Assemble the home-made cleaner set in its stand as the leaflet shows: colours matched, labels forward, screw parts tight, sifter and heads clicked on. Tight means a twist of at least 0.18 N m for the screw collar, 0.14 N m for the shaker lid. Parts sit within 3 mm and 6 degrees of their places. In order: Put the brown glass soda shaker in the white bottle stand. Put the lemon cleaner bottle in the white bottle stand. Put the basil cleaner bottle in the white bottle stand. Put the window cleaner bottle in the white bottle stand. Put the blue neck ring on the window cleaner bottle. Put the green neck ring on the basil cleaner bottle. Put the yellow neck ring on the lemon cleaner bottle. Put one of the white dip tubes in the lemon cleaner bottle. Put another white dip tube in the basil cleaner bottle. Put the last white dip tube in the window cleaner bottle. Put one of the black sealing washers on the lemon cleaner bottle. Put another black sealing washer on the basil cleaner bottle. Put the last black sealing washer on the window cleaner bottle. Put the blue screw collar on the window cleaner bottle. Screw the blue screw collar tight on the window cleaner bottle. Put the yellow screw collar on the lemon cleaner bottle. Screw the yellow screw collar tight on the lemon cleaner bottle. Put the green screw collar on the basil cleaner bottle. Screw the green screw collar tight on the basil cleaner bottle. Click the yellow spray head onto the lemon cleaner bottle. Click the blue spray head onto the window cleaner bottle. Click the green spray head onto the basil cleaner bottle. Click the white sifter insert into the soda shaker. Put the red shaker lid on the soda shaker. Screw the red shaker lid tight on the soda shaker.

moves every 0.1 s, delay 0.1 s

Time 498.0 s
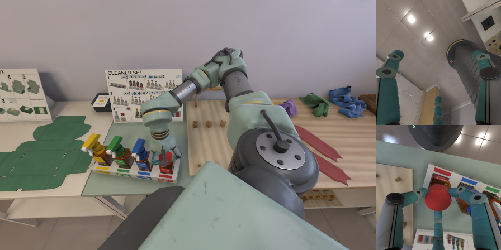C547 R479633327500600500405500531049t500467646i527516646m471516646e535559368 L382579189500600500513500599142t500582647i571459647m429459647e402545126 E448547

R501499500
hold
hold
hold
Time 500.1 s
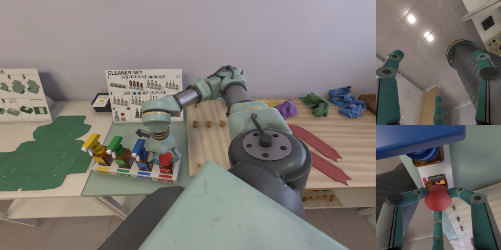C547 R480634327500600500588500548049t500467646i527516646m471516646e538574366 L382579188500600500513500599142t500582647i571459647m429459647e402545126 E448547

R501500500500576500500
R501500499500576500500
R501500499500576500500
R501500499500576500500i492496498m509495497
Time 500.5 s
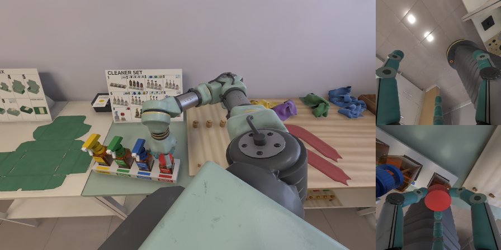C547 R479634327500600500595500468049t500467646i527516646m471516646e539580364 L382579188500600500513500599142t500582647i571459647m429459647e402545126 E448547

R501500500500576500500
R501500500500576500500
R501500500500576500500e500514495
R501500500500576500500e499508497
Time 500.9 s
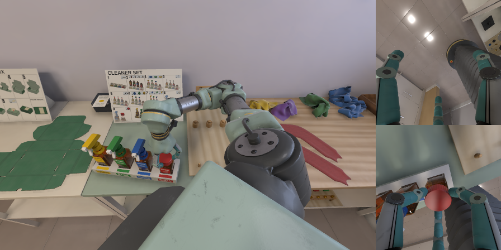C547 R479634327500600500540500408049t500467646i527516646m471517646e540586362 L382579189500600500513500599142t500582647i571459647m429459647e402545126 E448547

R501500500500576500500e499503499
R501500500500576500500e498500500
R501500500500576500500e499500500
R501500500500574500500e499502499
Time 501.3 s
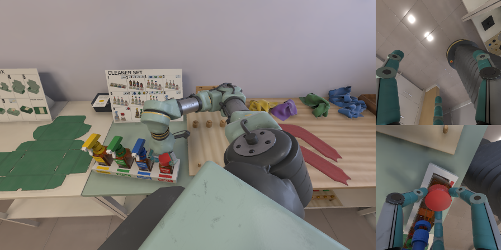C547 R479634327500600500459500409049t500468646i527516646m471517646e539586362 L382579189500600500513500599142t500582647i571459647m429459647e402545126 E448547

R501500500500557500500
R501500500500535500500
hold
R501500500500505500500
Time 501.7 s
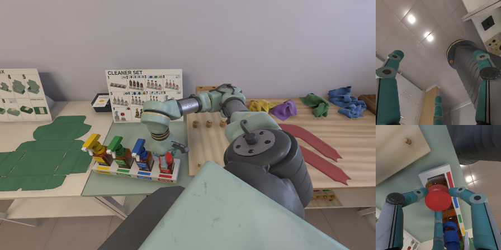C547 R479634327500600500415500448049t500468646i527516646m472517646e539588362 L382579189500600500513500599142t500582647i571459647m429459647e402545126 E448547

hold
hold
hold
R502500500500498500500t500504499i495497499m504496499
R502500500500493500500t500501500i499500500m501500500
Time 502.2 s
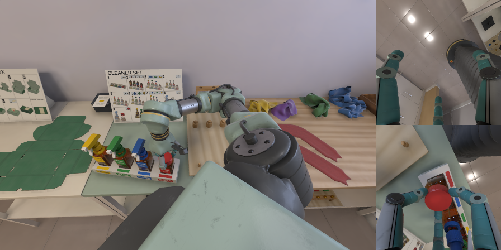C547 R479634327500600500414500449049t500468646i527516646m471517646e539588362 L382579189500600500513500599142t500582647i571459647m429459647e402545126 E448547

R502500500500474500500t500499500i501501500m499501500
R501500500500452500500t500497500i502501500m498501500
R501499500500435500500t500496500i504501500m497502500
R501499501500427500500t500496500i503501500
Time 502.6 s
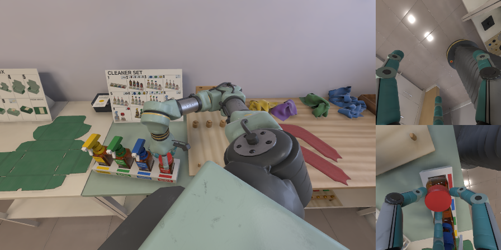C547 R479634327500600500440500420055t500465646i529518647m469518646e539585363 L382579189500600500513500599142t500582647i571459647m429459647e402545126 E448547

R501498500500425500500i504502500
R502499500500425500500
R501499499500425500500t500499500m499500500
R501499500500425500500
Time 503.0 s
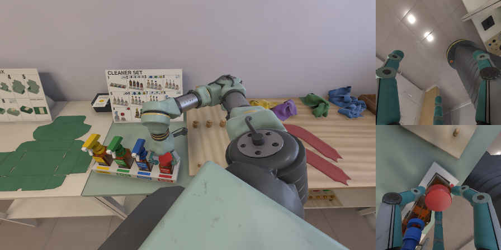C547 R479634327500600500518500402060t500462646i533519647m467519646e539578365 L382579189500600500513500599142t500582647i571459647m429459647e402545126 E448547

R501499500500424500500
R502498500499424500500
R502499500499425500500
R502499500500425500500
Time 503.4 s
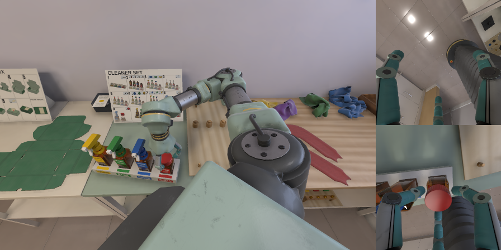C547 R480634327500600500585500447061t500461646i533519647m467519646e538573366 L382579189500600500513500599142t500582647i571459647m429459647e402545126 E448547

R501499500500425500500
R501499500500424500500
R501499499500424500500
R501499499500424500500
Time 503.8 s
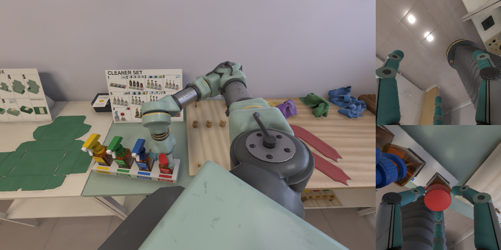C547 R479634327500600500596500527061t500461646i533519647m467519646e537568367 L382579189500600500513500599142t500582647i571459647m429459647e402545126 E448547

R501499499500425500500
R501499500499425500500
R501499500499425500500
R501499500499424500500e495481502
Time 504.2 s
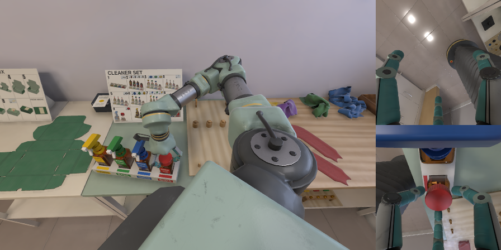C547 R480634327500600500545500589061t500461646i533519647m467519646e535563368 L382579189500600500513500599142t500582647i571459647m429459647e402545126 E448547

R501498500500424500500
R501498500500424500500
R501499500500425500500
R501499500500425500500
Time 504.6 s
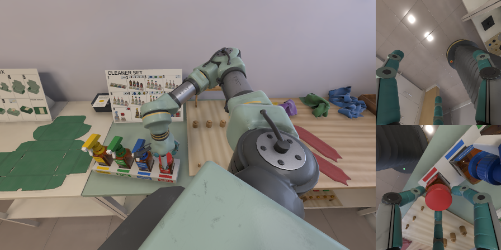C547 R479634327500600500464500593061t500461646i533519647m467519646e533557368 L382579189500600500513500599142t500582647i571459647m429459647e402545126 E448547

R501499500500425500500
R501499500500428500500
R502499500500445500500
R501499500500466500500t500503501i496498500m503498501
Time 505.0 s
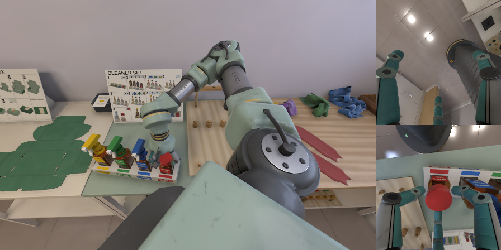C547 R479634327500600500409500541061t500461646i533519647m467519646e532552368 L382579188500600500513500599142t500582647i571459647m429459647e402545126 E448547

R502499499500487500500t500504501i496497500
R501499499500498500500t500505500i496497500m504498500
Rt500506500i496497500m505497500
R501499500500502500500t500506500i495497500m505497500
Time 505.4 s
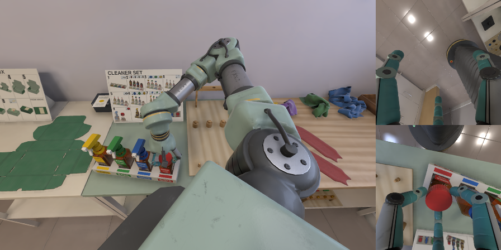C547 R480634327500600500405500531052t500467647i530517647m470517647e531551368 L382579188500600500513500599142t500582647i571459647m429459647e402545126 E448547

Rt500505500i500500499m501500500
Rt500503499i496498499m504498499
Rt500506498i491495497m508495497
Rt500508497i488493496m511493496
R501499500500513500500
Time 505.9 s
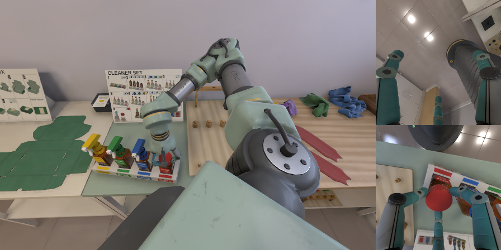C547 R480634327500600500405500532049t500469647i529516647m472517647e531552368 L382579188500600500513500599142t500582647i571459647m429459647e402545126 E448547

R501499500500535500500
R501499500500556500500i489495497
R501499500500569501500
R501499500500574501500e506514500
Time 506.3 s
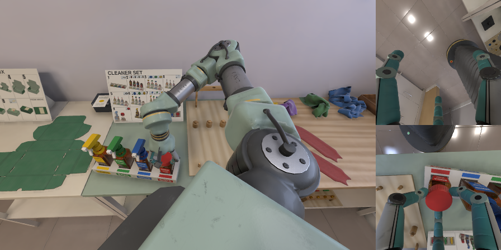C547 R479634327501600500424500565049t500469647i529516646m472516646e533555368 L382579188500600500513500599142t500582647i571459647m429459647e402545126 E448547

R501499500500576501500
R501499500500576500500
R501499500500576500500
R501499500500576500500
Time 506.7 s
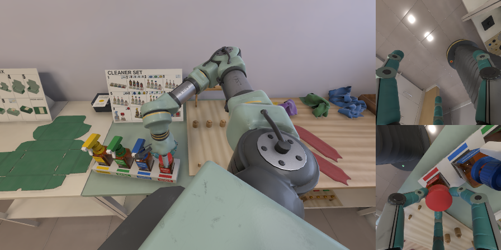C547 R479634327500600500496500600049t500469647i529516647m472516647e534559368 L382579188500600500513500599142t500582647i571459647m429459647e402545126 E448547

R502500500500576500500
R502500500500576500500
R502499500500576500500
R502499500500576500500
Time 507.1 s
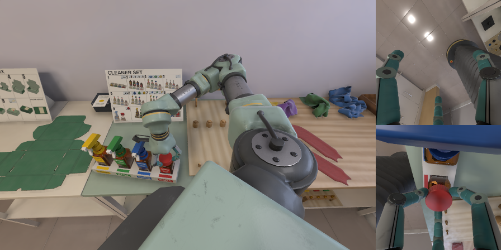C547 R479634327500600500571500570049t500469647i529516647m472516646e536565367 L382579189500600500513500599142t500582647i571459647m429459647e402545126 E448547

R502500500500576500500
R502500500500576500500
R501500499500576500500
R501500499500576499500
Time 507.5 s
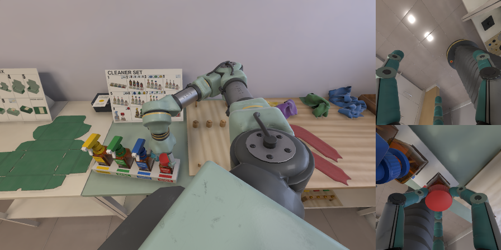C547 R479634327500600500600500495049t500469647i529516647m472516646e538571367 L382579188500600500513500599142t500582647i571459647m429459647e402545126 E448547

R501500499500576499500
R502500500500570499500e500513497
R502499500500559500500
R502499500500548500500
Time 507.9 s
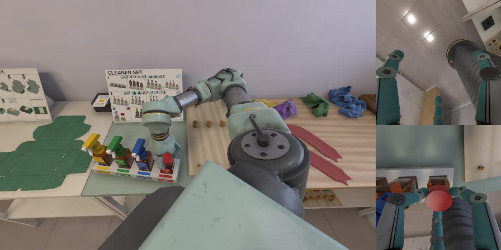C547 R479635327500600500565500424049t500469647i529516647m472516646e539575365 L382579188500600500513500599142t500582647i571459647m429459647e402545126 E448547

R502499499500541500500
R501499499500539500500i488497497
R501499499500539500500
R502499499500535500500
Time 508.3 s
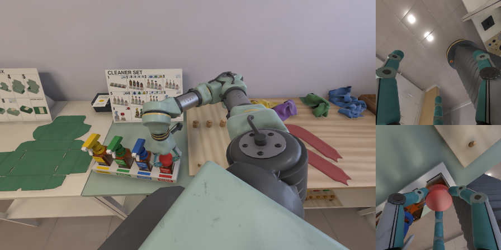C547 R479635327500600500524500403049t500469647i530515647m473517646e539578365 L382579188500600500513500599142t500582647i571459647m429459647e402545126 E448547

R501499500500499500500i486499496m507492497
hold
Ri487501497m505488497
hold
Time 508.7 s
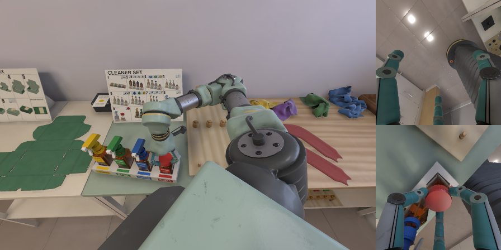C547 R479635327500600500515500401049t500468647i527516646m472518646e539579365 L382579188500600500513500599142t500582647i571459647m429459647e402545126 E448547

Ri491496498m510491497
Rt500508498i493496498m509493497
R500499499500499500500t500503499i497498499m504497499
R500499499500496500500t500499500i500501500m499500500
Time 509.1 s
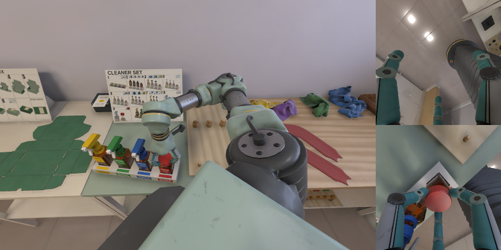C547 R479635327500600500520500402049t500468647i526517646m470517647e539578365 L382579189500600500513500599142t500582647i571459647m429459647e402545126 E448547

R500499499500486500500t500498500i501501500m499501500
R500499499500473500500t500497500i502502500m498501500
R501499499500461500500t500496500i503502500m497502500
R501499499500455500500t500495500i505502500
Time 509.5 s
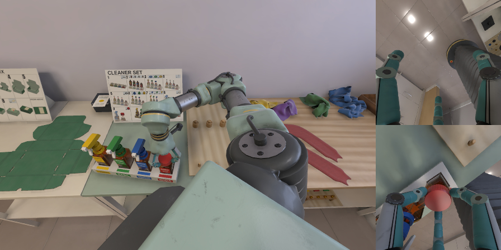C547 R479635327500600500542500409056t500464647i529519647m468518647e538577365 L382579189500600500513500599142t500582647i571459647m429459647e402545126 E448547

R501499500500462501500i505501500
R501499500500474501500t500502500i500497500m502499500
R502499500500488500500t500506500i497496500m505497500
R502499500500498500500i496497500
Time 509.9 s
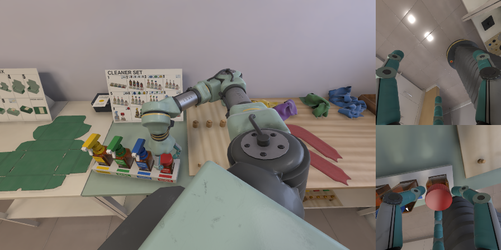C547 R479635327500600500570500429056t500464647i531518647m468518647e538574366 L382579189500600500513500599142t500582647i571459647m429459647e402545126 E448547

Rt500506500i496498500m505497500
Rt500501500i496498500m505497500
Ri499500500m502499500
Rt500505498i495497498m504498498
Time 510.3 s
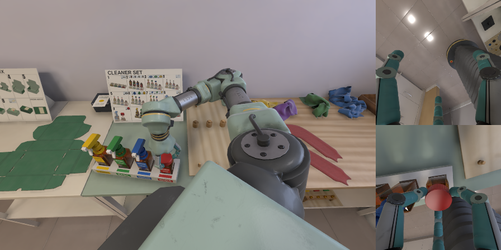C547 R479635327500600500569500428050t500467647i529517647m472516647e538574366 L382579189500600500513500599142t500582647i571459647m429459647e402545126 E448547

Rt500509497i491495497m508495497
Rt500510497i489494496m510494496
R501499499500504500500
R501499499500514500500i490494497
R501499499500525500500
R501499500500534500500
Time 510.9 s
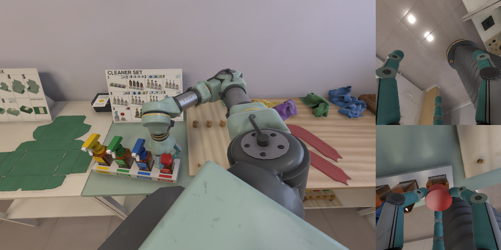C547 R479635327500600500564500423049t500468646i529516646m473516646e538575365 L382579188500600500513500599142t500582647i571459647m429459647e402545126 E448547

R501498500500537500500
R501499500500500500500i487500497m506491497
Ri485502497m505488498
hold
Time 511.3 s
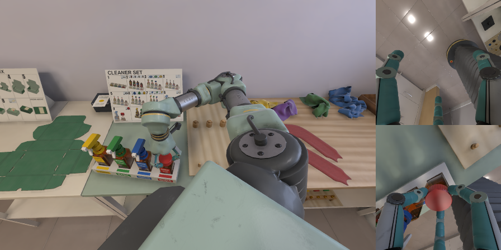C547 R479635327500600500545500410049t500468647i530513646m474519646e538576365 L382579188500600500513500599142t500582647i571459647m429459647e402545126 E448547

hold
Ri490498497m509490496
Rt500508498i491498498
Rt500504499i496499499m504495498
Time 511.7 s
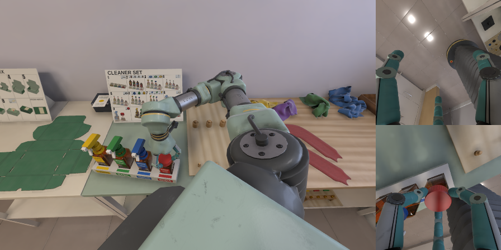C547 R479635327500600500553500415051t500467647i528516646m470518647e538576365 L382579189500600500513500599142t500582647i571459647m429459647e402545126 E448547

Rt500499500i501500500m500500501
Rt500498500i501501500m499501500
Rt500497500i502502500m498501500
Rt500496500i503502500m497502500
Rt500494500i506504500m495503500
Ri506504500m496502500
Ri504502500
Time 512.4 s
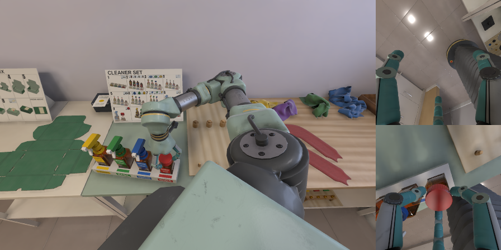C547 R479635327500600500553500415061t500461647i533519646m467520647e538576365 L382579189500600500513500599142t500582647i571459647m429459647e402545126 E448547

hold
hold
R504490502t500497500i502501500m497501499
R507476505t500499500i501500500m499500499
R516461513t500491500i507504500m492504500
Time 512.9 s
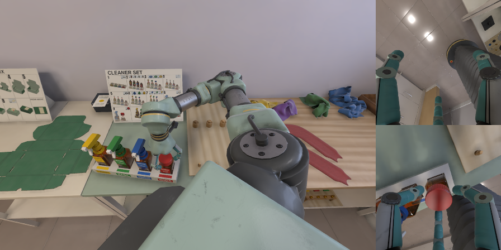C547 R479634327500600500553500415067t500458647i536521646m464521647e539575366 L382579188500600500513500599142t500582647i571459647m429459647e402545126 E448547

R526452523t500493500i506503500m494503500
R535448531t500492500i507504500m493504500
R540447535t500493500i506504500m495503500
R537451532t500493500i507504500m493504500
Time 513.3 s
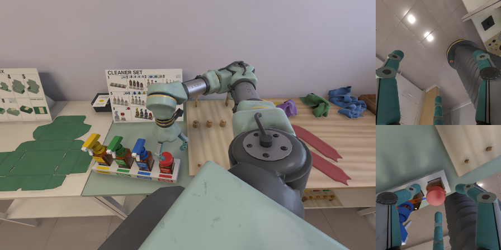C547 R487619335500600500553500415083t500450647i542524646m457525647e552564365 L382579188500600500513500599142t500582647i571459647m429459647e402545126 E448547

R531460526t500487500i513508500m487507500
R521472517t500486500i514508500m486508500
Rt500489500i510506500
hold
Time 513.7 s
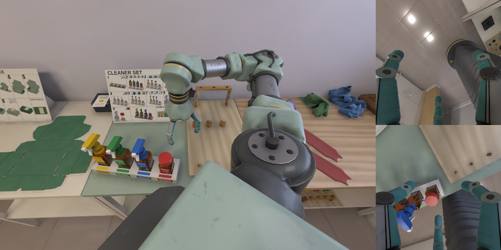C547 R496607343500600500553500415114t500435647i556532647m444532647e563557363 L381579189500600500513500599142t500582647i571459647m429459647e401545126 E448547

hold
R501499500
hold
hold
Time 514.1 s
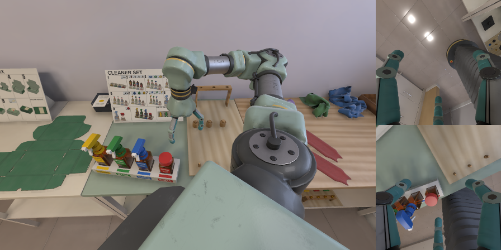C547 R496606343500600500553500415119t500432647i558534647m441534647e564557362 L381579189500600500513500599142t500582647i571459647m429459647e402545126 E448547

hold
hold
hold
hold
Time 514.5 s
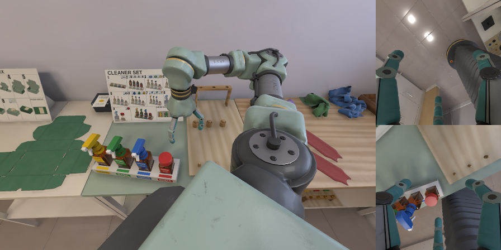C547 R496606343500600500553500415120t500432647i558534647m441534647e563557363 L381579189500600500513500599142t500582647i571459647m429459647e402545126 E448547

hold
hold
hold
hold
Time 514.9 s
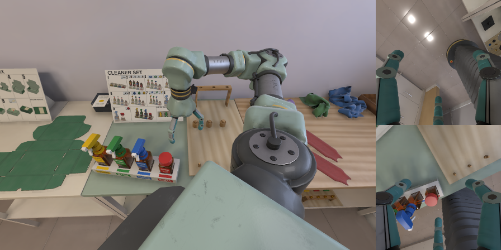C547 R496606343500600500553500415120t500432647i558534647m441534647e563557363 L381579189500600500513500599142t500582647i571459647m429459647e402545126 E448547

done
